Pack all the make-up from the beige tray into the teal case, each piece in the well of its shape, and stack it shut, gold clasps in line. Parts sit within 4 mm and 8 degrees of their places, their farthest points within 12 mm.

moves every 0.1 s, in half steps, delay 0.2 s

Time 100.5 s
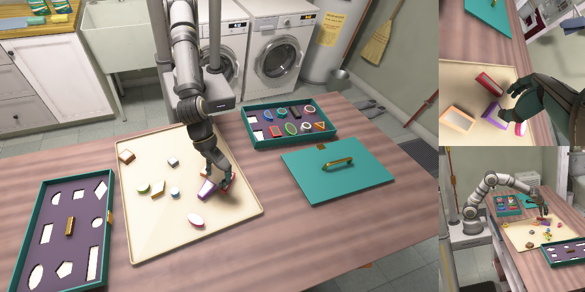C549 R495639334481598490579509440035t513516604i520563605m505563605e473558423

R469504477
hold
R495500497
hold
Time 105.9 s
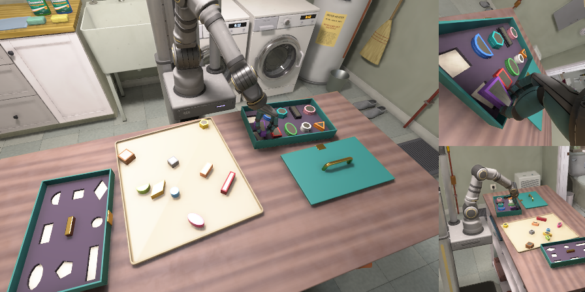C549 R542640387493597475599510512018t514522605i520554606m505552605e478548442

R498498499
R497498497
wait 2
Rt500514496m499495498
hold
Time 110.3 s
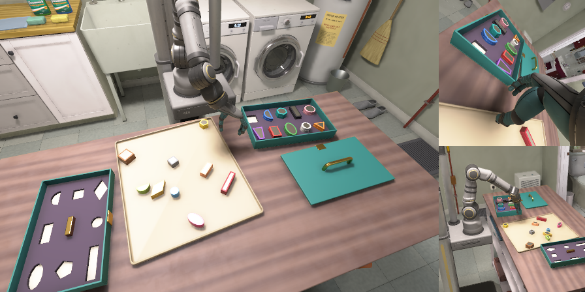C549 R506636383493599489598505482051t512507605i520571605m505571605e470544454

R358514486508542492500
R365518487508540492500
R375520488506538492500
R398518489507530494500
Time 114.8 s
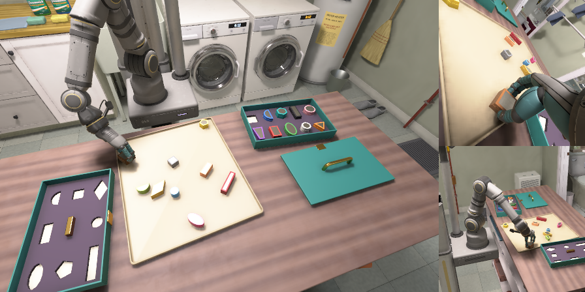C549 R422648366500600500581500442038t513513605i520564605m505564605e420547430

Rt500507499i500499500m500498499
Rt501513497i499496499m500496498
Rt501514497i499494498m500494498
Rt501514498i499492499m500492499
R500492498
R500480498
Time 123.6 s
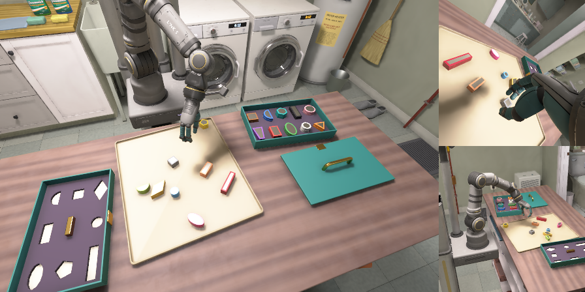C549 R473627364499600501450500414027t513519604i520559605m506559605e436545439

R393506411500534500500
R393508411500534500500
R391510412498534500500
R391510412498534500500
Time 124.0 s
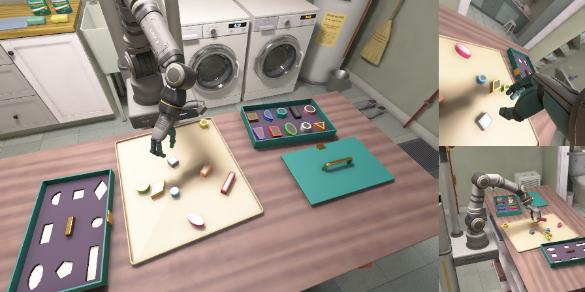C549 R458628351499600501436501423027t513519604i520559605m506559605e437547432

R391512412498534500500
R393514411498534500500
R393516411498532500500e491538424
R394518413498532500500
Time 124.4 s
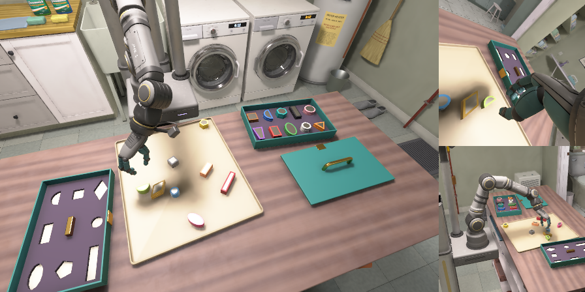C549 R438630335500600501421500439027t513519604i520559605m506559605e438551421

R394520413498532500500
R394522413498534500500
R396526415498534500500
R401532418498532499500
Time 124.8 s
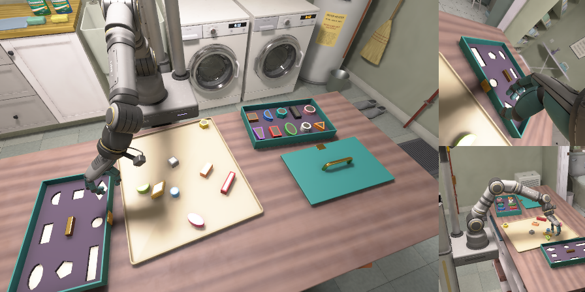C549 R423633322500600501412500453027t513519604i520559605m506559605e435559408

R409536424498530499500
R425538439498524500500
R448536457498518500500
R471528476498512500500
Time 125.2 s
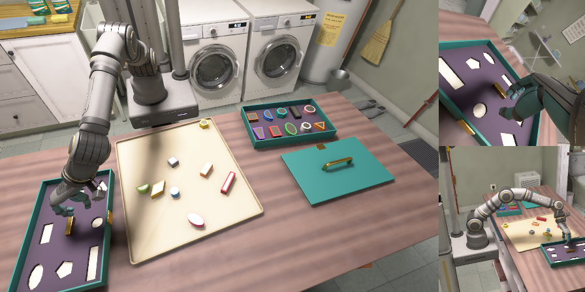C549 R405639308500600501404501472027t513519604i520559605m506559605e431574394

hold
hold
hold
hold
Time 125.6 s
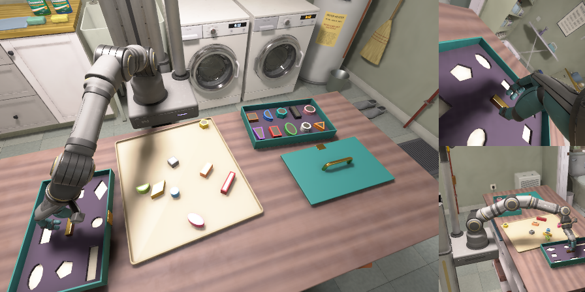C549 R401642305500600500403500477027t513519604i520559605m506559605e430580391

hold
hold
hold
R500498502
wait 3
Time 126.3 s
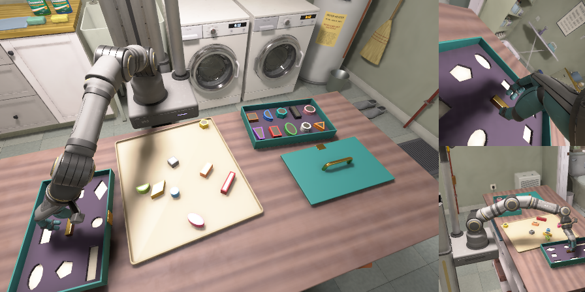C549 R401642305500600500403500477027t513519604i520559605m506559605e430579391

R502510500
R502522500t500503500i500497500m500497500
R502530501t500505500i500495500m500494500
R500528500t500505500i500495500
R500518500t500505500i500495500m500494500
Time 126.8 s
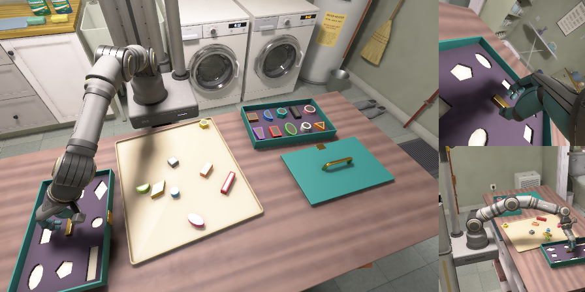C549 R402644305500600500403500477024t513521604i520557605m506557606e430580390

R498510500t500504500i500495500m500494500
R500504500t500504500i500494500m500494500
Rt500504500i500494500m500500499
Rt500503499i500498499m499497498
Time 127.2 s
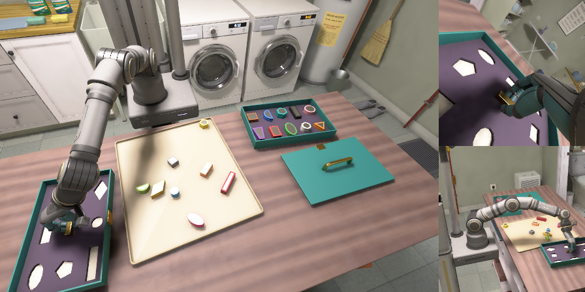C549 R401647305500600500403500477012t513526605i520551606m506550606e430581390

Rt501508497i499497498m499495497
Rt501514495i498494497m499492497
Rt501515495i498493497m500492497
hold
hold
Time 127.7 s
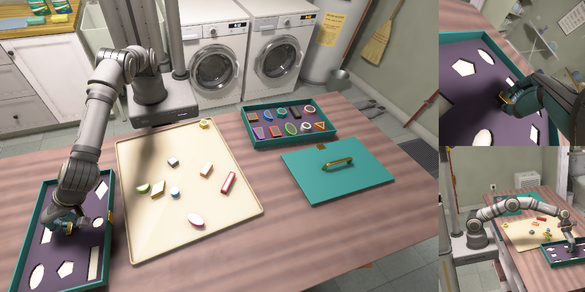C549 R402648305500600500403500477009t513527604i519549605m506549605e430581390

R500488500i499494498
R500476500
R505454503500498500500
R512434507500496500500
R527420518500492500500
R544420528500486500500
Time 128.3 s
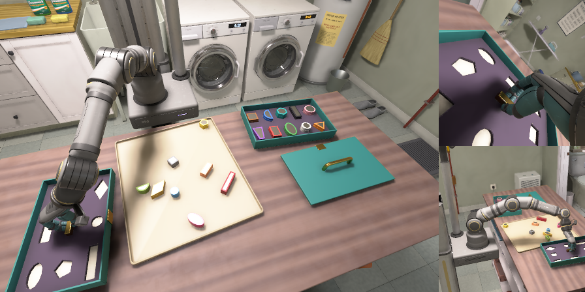C549 R402644305500600500403500476009t513527604i519549605m506549605e430579391

R559428539500482500500
R569440544500480500500
R574450549500480500500
R577456551500478500500
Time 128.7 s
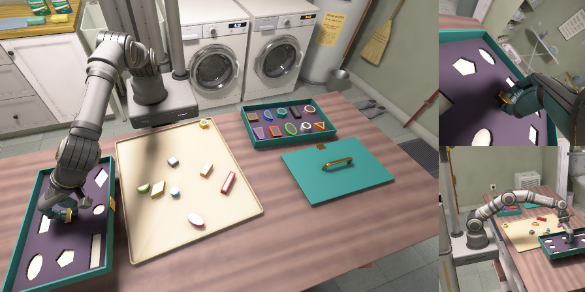C549 R411631311500600500405500468009t513527604i520549605m506549605e434568399

R579462552500478500500
R581466552502478500500
R583470551502478500500
R583472551502478500500
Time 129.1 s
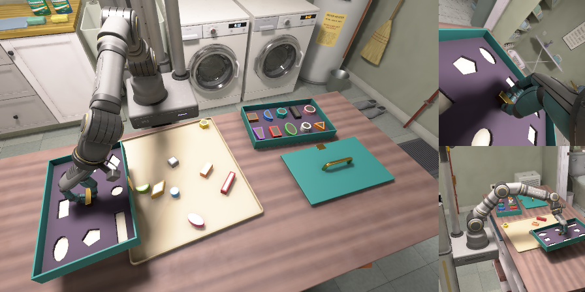C549 R422625318500600499409500457009t513527604i520549605m506549605e437558409

R584476553500478500500
R582478554500478500500
R584480555500478500500
R584482555502478500500
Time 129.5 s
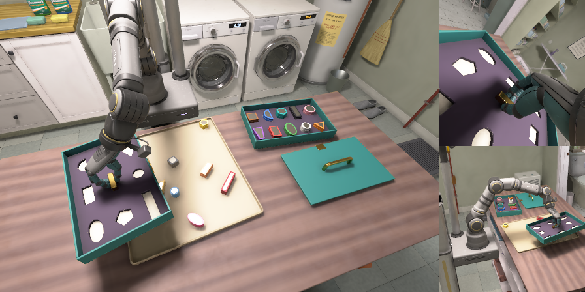C549 R436621326500600500416500446009t513527604i520549605m506549605e439553418

R584484553502478500500
R584486553502478500500
R584488553500480500500
R584488553500480498500
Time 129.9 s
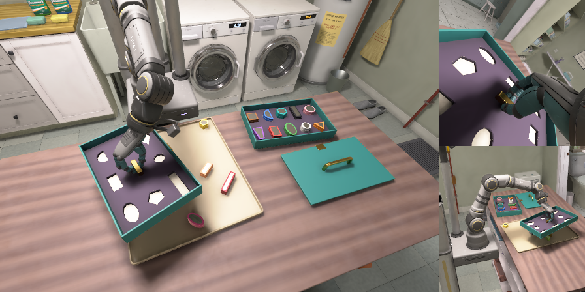C549 R450619335500600500423500436009t513527604i520549605m506549605e439550425

R584488553500478498500
R584490553502478500500
R586490555502478500500
R586494555502478500500
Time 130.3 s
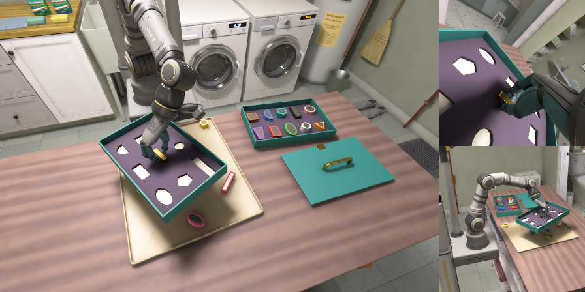C549 R464617344500600499432500427009t513527604i520549605m506549605e440548430

R584494553500478500500
R584494553500478500500
R584496553500478500500
R586496555500478500500
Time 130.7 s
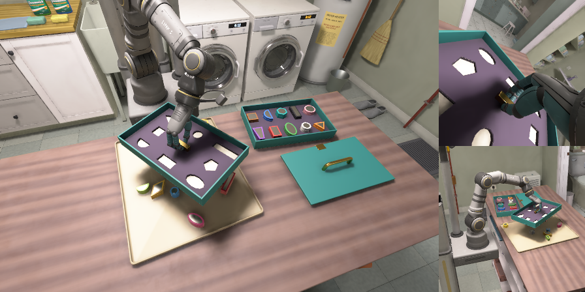C549 R479616353500600500441500419009t513527604i520549605m506549605e441548432

R584498553500478500500
R584498553500478498500
R584500553501478498500
R584502553502478500500
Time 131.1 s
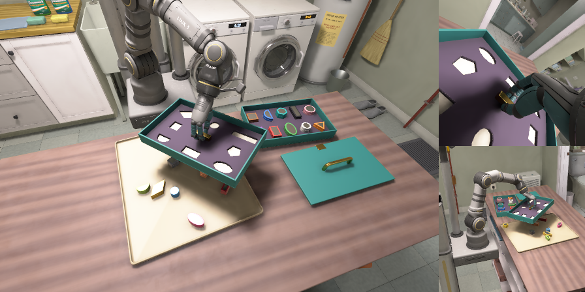C549 R493616362500600500452499412009t513527604i520549605m506549605e444548433

R584504553502478500500
R584504553500478500500e526512489
R584504553500478498500
R584504553500478498500
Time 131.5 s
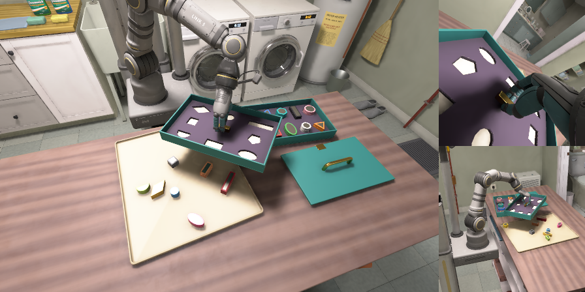C549 R507617371500600500463500407009t513527604i520549605m506549605e449549433

R584506553500478498500
R584508553500478500500
R584510553500478500500
R584510553502478500500
